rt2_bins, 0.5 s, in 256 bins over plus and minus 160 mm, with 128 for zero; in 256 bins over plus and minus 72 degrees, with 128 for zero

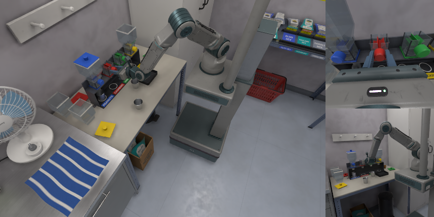R 596 340 179, 96 -4 -26, -4 -100 0, 33. Base. Camera -53 995 940, 26 -54 -80, -90 -43 0

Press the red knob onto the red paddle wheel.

0 132 129 128 128 128 128 198 127 128 128
